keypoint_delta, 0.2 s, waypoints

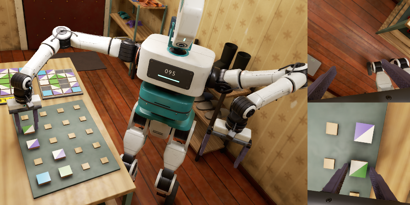R -428 936 909, 0 100 0, -86 0 -51, 60. L 393 755 698, 0 100 0, -95 0 31, 128. Base. Camera 971, 11 60 79, 98 -17 0

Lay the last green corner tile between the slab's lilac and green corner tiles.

R500500499466500480535500520
